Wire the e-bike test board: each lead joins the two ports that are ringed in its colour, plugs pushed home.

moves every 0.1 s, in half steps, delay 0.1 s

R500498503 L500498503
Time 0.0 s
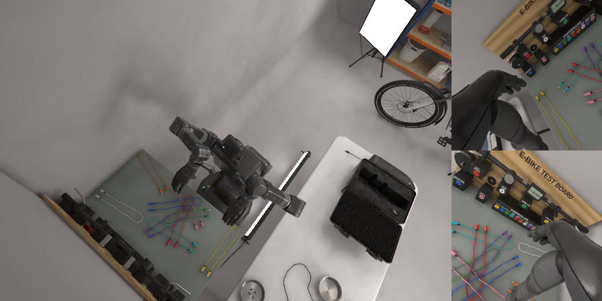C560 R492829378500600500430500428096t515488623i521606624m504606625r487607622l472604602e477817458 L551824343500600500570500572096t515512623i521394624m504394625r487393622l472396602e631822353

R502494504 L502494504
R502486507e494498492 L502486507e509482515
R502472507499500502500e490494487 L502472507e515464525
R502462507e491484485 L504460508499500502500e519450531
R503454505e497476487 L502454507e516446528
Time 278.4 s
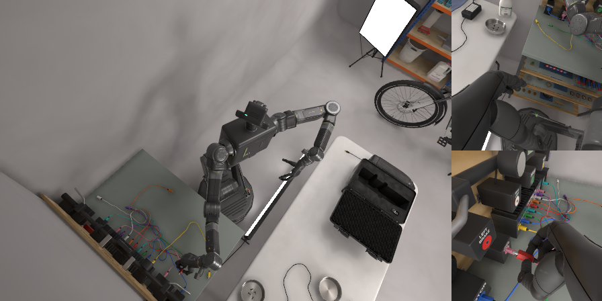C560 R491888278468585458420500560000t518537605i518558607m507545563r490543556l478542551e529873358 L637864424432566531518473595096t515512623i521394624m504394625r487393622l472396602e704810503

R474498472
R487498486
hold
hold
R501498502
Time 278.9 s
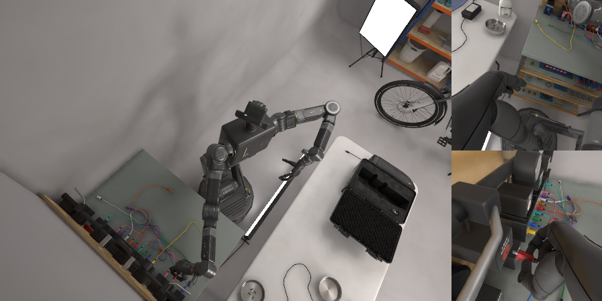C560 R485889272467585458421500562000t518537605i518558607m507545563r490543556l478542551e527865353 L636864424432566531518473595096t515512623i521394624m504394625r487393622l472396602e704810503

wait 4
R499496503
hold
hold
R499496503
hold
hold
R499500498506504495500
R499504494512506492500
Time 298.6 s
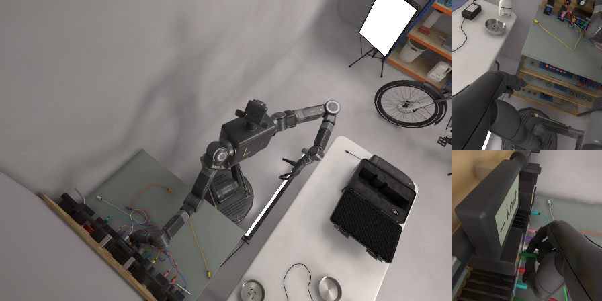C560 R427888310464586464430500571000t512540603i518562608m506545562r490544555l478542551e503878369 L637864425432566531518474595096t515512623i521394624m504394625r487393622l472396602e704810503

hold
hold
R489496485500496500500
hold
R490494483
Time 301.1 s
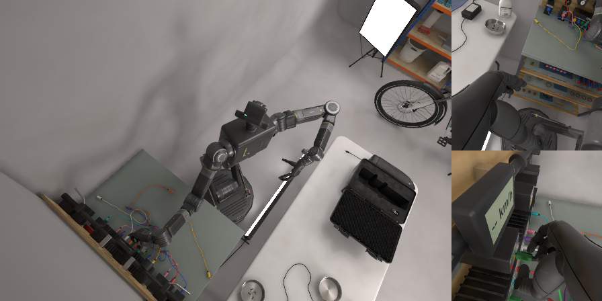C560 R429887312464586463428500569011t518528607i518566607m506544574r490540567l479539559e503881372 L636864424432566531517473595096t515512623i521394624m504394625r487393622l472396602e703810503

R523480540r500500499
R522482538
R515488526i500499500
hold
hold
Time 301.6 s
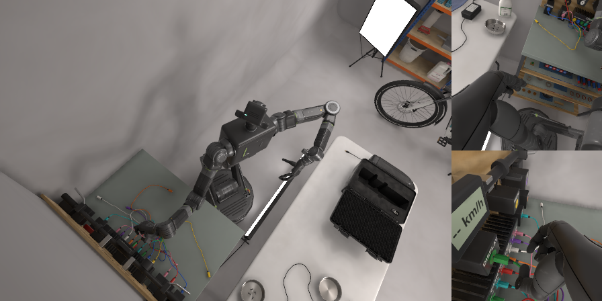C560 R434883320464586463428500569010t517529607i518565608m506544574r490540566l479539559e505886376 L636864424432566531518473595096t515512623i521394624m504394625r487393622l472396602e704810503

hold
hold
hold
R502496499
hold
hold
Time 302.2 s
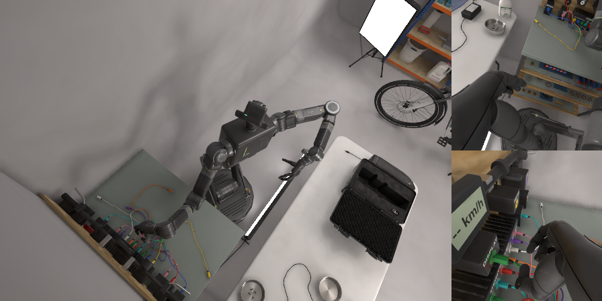C560 R434883320464586463428500569010t517529607i518565608m506544574r490540566l479539559e505886376 L636864424432566531518473595096t515512623i521394624m504394625r487393622l472396602e704810503

hold
R497510493498496501500
R491522485497492504500
R487530482495490504500
R487526482495488504500
R490520487495488504500
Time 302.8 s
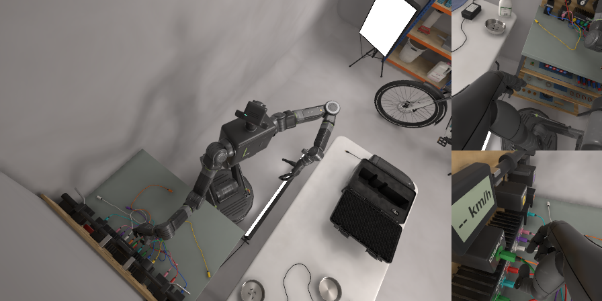C560 R432887317465584459424500565010t517529607i518565608m506544574r490540566l479539559e506887377 L636864424432566531518473595096t515512623i521394624m504394625r487393622l472396602e704810503

R494512492
R498504496498496501500
hold
hold
hold
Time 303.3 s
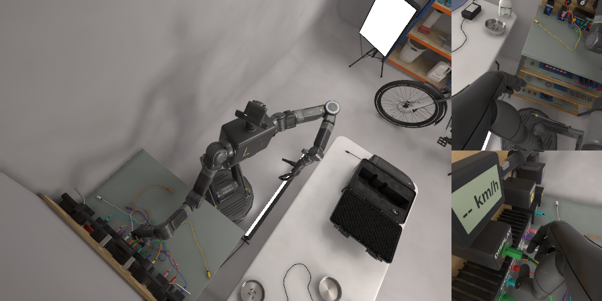C560 R430890315466583456421500561010t517529607i518565608m506544574r490540566l479539559e505888379 L636864424432566531518473595096t515512623i521394624m504394625r487393622l472396602e704810503

Rt500505500i500495500
hold
Ri500495500
Ri501494500
Rt500501500i501494500
Rt500501500i501494500
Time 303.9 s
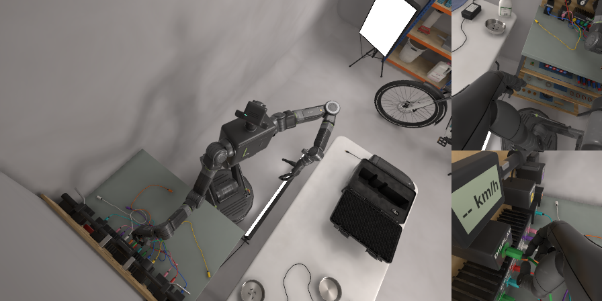C560 R430890315466583456421500561001t517534607i518558608m506544574r490540566l479539559e505888379 L636864424432566531518473595096t515512623i521394624m504394625r487393622l472396602e704810503

Rt500503500i500494499
Ri500496499
Rt500504500i500496499
Rt500503500i501495499
Rt500505500
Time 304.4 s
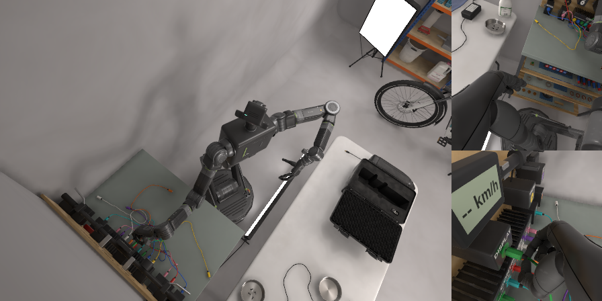C560 R430890315466583456421500561000t517537607i519552608m506544574r490540566l479539559e505888379 L636864424432566531518473595096t515512623i521394624m504394625r487393622l472396602e704810503

Rt500505499i500499499
Rt501504497i501496497m500500499
Rt501507495i501493495m500500497r500501498l500501498
Rt502509494i502490494r500500497l501500497
Rm500500497l501501497
R500496500m500500497r500500497l501501498
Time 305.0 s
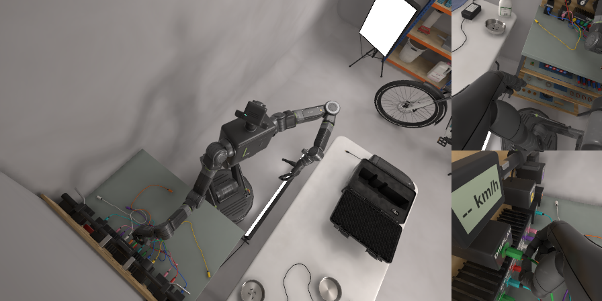C560 R430890315466583456421500561000t517539606i519550607m507544572r490540564l479540558e505888379 L636864424432566531518473595096t515512623i521394624m504394625r487393622l472396602e704810503

R499494498m500500497r500500497l500500498
R497494495t501507496i501493496m500500497l500500498
R494494492m500500497r500500497l500500498
R491494486t501509495i501492495m500500497l500501498
R489494481i501491495m500500497r500501497l500501498
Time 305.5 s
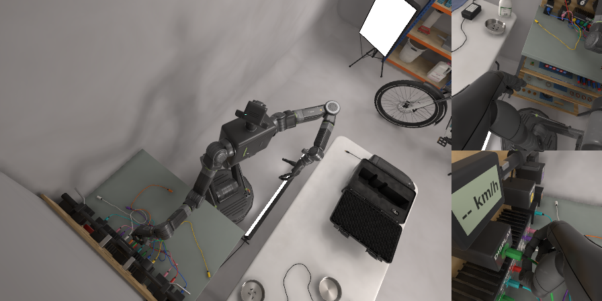C560 R430890315466583456421500562000t517540606i521549607m507544568r491540560l479540554e505888379 L636864425432566531518474595096t515512623i521394624m504394625r487393622l472396602e704810503

R489492481t502510494i501491494m500500497l500501498
R491490480
R490492478m500501498r499501499l500501499
R487490477
R487490477r499501499
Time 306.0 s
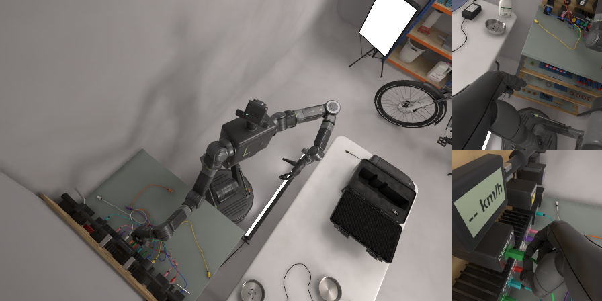C560 R429889314466583456421500562000t516540606i519550607m507544564r490541557l478542552e504886377 L637864425432566531518474595096t515512623i521394624m504394625r487393622l472396602e704810503

R487490477r500501499
hold
Ri502490494r500502499
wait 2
R491492486t503507496i502494496m500500502r500499501l501499501
R498496496t502498500i499504499m500500504r500498504l501498503e495502509
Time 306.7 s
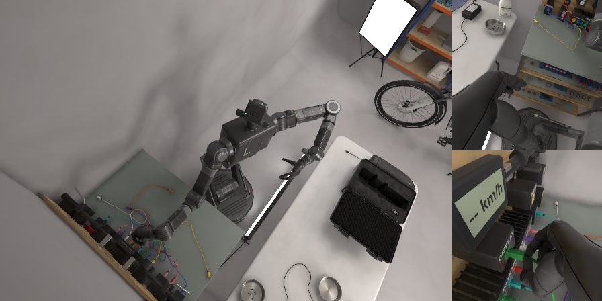C560 R429889314466583456422500562000t516541605i519550607m507545563r490543556l478542551e504886377 L637864425432566531518474595096t515512623i521394624m504394625r487393622l472396602e704810502

R502498499t502490502i498513501m500497508r500499506l500499505
R503496501t502488503i498514501m500499505r500498508l500499504
R502494504t500491502i498513501m499500504
R503496505t500496499i499509500m499500504l500500502
R503498507i500503500m499500506r500500502l500500502
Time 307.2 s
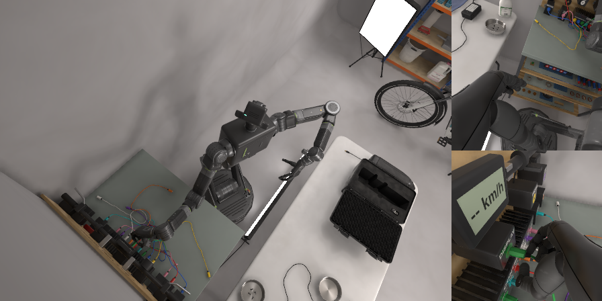C560 R430889314466583456421500561009t518530608i518564608m507543570r490540564l478540556e504887378 L636864424432566531517473595096t515512623i521394624m504394625r487393622l472396602e703810503

R505498506t500500499i500499500m500500504
Ri500497500m500501501
Rl500499501
R504494505i500498500
R509490509
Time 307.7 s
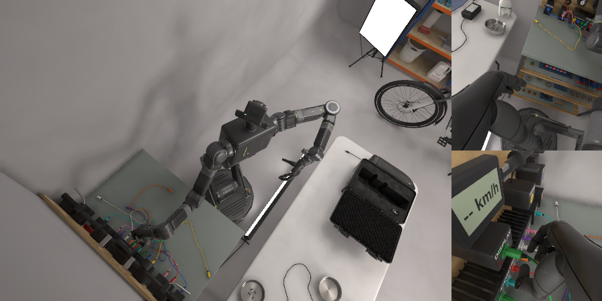C560 R430889315466583456421500561010t517529606i517566608m506544574r490540566l478540558e505888379 L636864424432566531518473595096t515512623i521394624m504394625r487393622l472396602e704810503

R511482515l501500501
R512476516
R513472518
R513474518
R510482513
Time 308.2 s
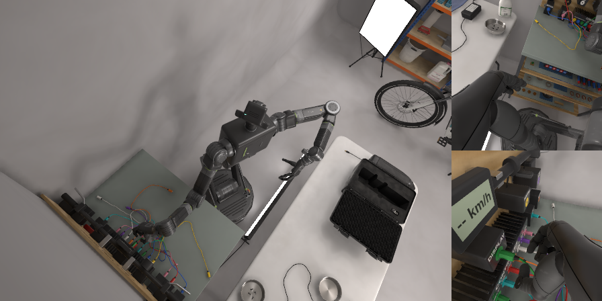C560 R433885319466583456421500561010t517530606i517565608m506544574r490540566l479539560e506888380 L636864424432566531518473595096t515512623i521394624m504394625r487393622l472396602e704810503

hold
hold
hold
R494510492
R485522483
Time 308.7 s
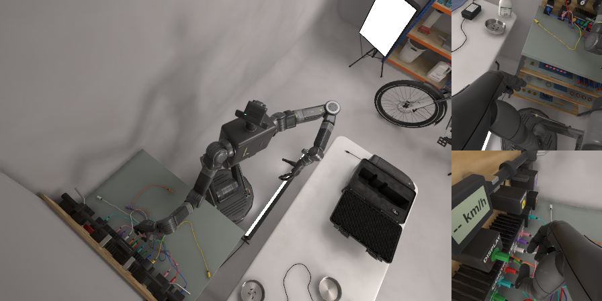C560 R434883320466583456421500561010t517530606i517565608m506544574r490540566l479539560e506889380 L636864424432566531518473595096t515512623i521394624m504394625r487393622l472396602e704810503

R482528480
R483524482
R489518485
R493512490
R497506495
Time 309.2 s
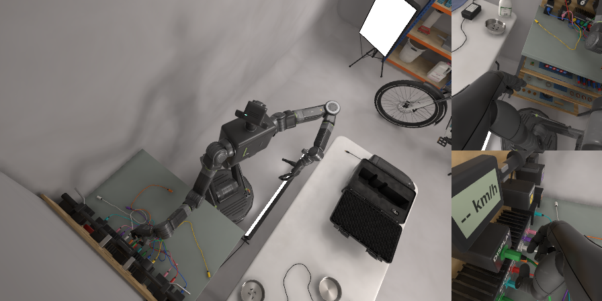C560 R430889315466583456421500561010t517530606i517565608m506544574r490540566l479539560e505888379 L636864424432566531518473595096t515512623i521394624m504394625r487393622l472396602e704810503

hold
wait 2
Rt500504500i501495500
hold
Rt500504500i500495500
Ri500495500
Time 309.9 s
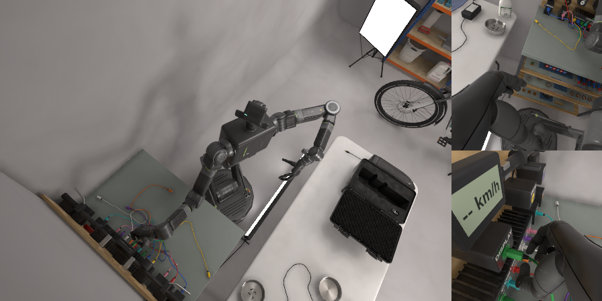C560 R429890315466583456421500561005t517532606i518562608m506544574r490540566l479539560e505888379 L636864424432566531518473595096t515512623i521394624m504394625r487393622l472396602e704810503

Rt500502500i500495500
Rt500502500i501495500
Rt500502500i501495500
Rt500503500i501495500
Rt500503500i500495499
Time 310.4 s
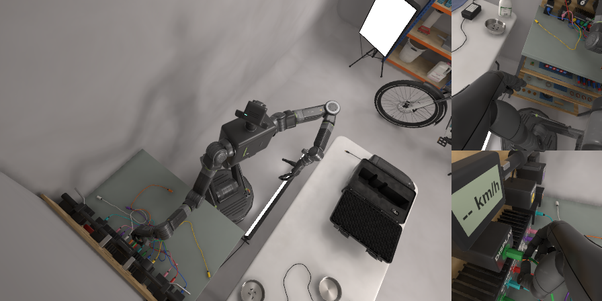C560 R429890315466583456421500561000t517536607i519555608m506544574r490540566l479539560e505888379 L636864424432566531518473595096t515512623i521394624m504394625r487393622l472396602e704810503

Rt500503500i500495499
Rt500504500i501495498
Rt500505500
hold
Rt500505499
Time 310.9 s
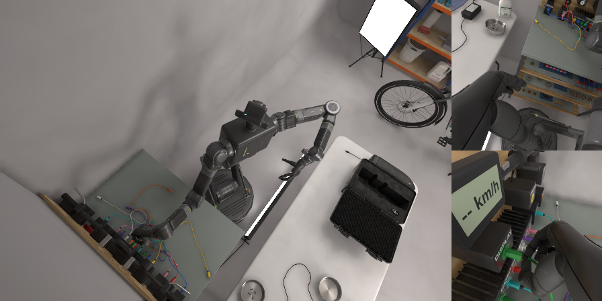C560 R429890315466583456421500561000t517539607i520550608m506544574r490540566l479539560e505888379 L636864424432566531518473595096t515512623i521394624m504394625r487393622l472396602e704810503

Rt500506499
hold
R500496496t500506499
R499494494t501505496i500495497m500500499r500500499l500500499
R496494491t502509493i501491494m500500497r500500497l500500497
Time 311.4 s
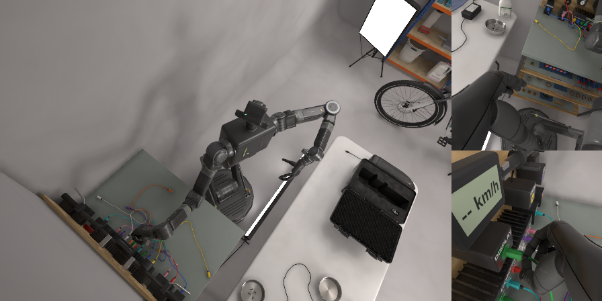C560 R429890315466583456421500561000t517542608i520551609m506544574r490540566l479539560e505888379 L636864424432566531518473595096t515512623i521394624m504394625r487393622l472396602e704810503

R492496488t503512491i503488492
R492494484m500500497r500500497
R491492480i502488492m500500497r500500497l501501498
R490492478m500500497l501501498
R489492476m500500497r500500497l501501498
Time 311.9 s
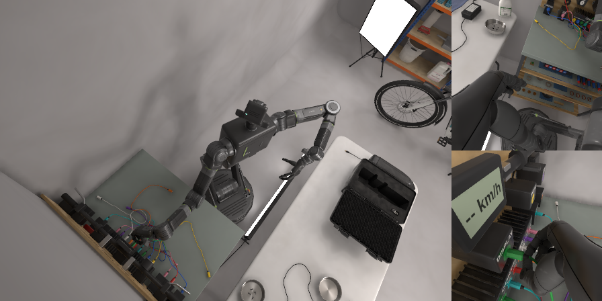C560 R429890315466583456421500562000t516542607i519551608m506544571r490540562l479540556e504886378 L636864425432566531518474595096t515512623i521394624m504394625r487393622l472396602e704810503

R488490475m500500497r500500497l500500498
R487488473m500500497l500500498
R487488473499498503500m500500497r500501497l500500498
Rm500500497l500501498
Rm500500497
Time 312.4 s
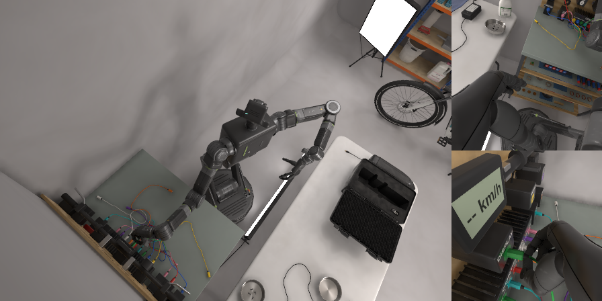C560 R429889315466583457422500562000t516543607i519552608m506544566r490540558l479540553e504886377 L637864425432566531518474595096t515512623i521394624m504394625r487393622l472396602e704810502

Rm500501498r499501499l500501499
hold
R489492481t502509494i502489494
R496494491t502500497i501498497m500500503r500500502l500499501e492502506
R499496498t501491501i499508500m500497507r500499506l501498506
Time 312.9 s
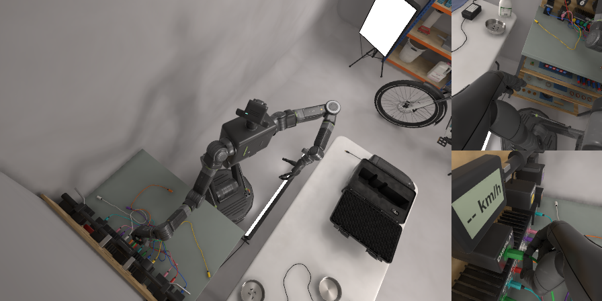C560 R429889315465583456422500562000t516543607i519552608m506545563r490542557l478542551e505886377 L637864425432566531518474595096t515512623i521394624m504394625r487393622l472396602e704810502

R500498500t501487500i498512500m500498510l501498507
R501496502t501488501i498513501
R502496504t500493500i498511501m500501506r500500502l500499503
R503496507t500498500i500503500r500500502l500500502
R505496506i500499500m500501503r500500502l500500501
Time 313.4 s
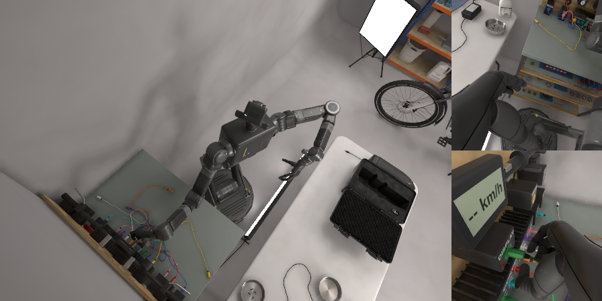C560 R429889314465583456421500561011t518529606i517567608m506543574r490541563l479539559e504887379 L636864424432566531517473595096t515512623i521394624m504394625r487393622l472396602e703810503

R504498505m500500501r500500502
Ri500498500m500500499
R504496505
R508490507
R510484513
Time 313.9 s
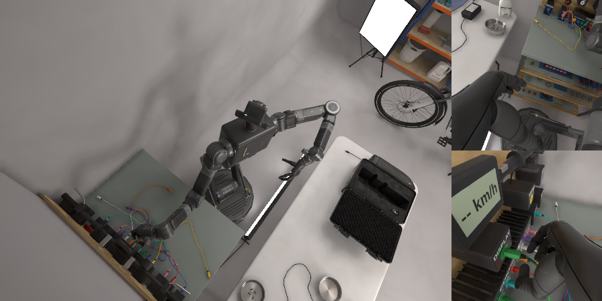C560 R430889316465583456421500561010t518529606i518565608m506544574r490540566l479539559e505888380 L636864424432566531518473595096t515512623i521394624m504394625r487393622l472396602e704810503

R513478514
R514474516
R515472517
R513478514
hold
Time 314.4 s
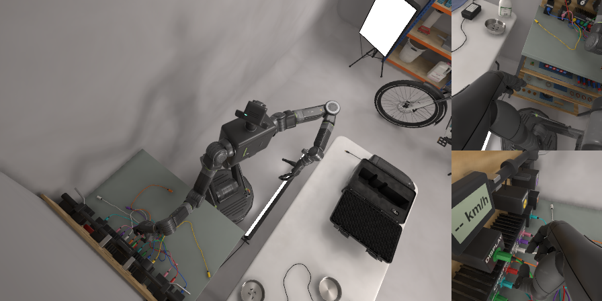C560 R433883320465583456421500561010t518529606i518565608m506544574r490540566l479539559e506889380 L636864424432566531518473595096t515512623i521394624m504394625r487393622l472396602e704810503

hold
hold
hold
R492510493
R484520485
R483526482
